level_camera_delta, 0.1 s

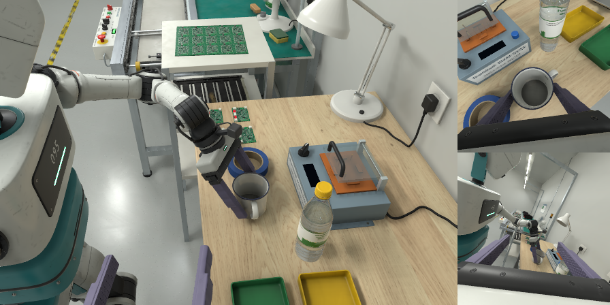R -98 462 279, 6 7 100, 97 -24 -5, 128. L 50 711 610, 50 84 -19, -36 0 -93, 102. Camera 1648, 0 68 73, 100 0 0

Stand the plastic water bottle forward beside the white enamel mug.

R500500500 L498498500500500500500
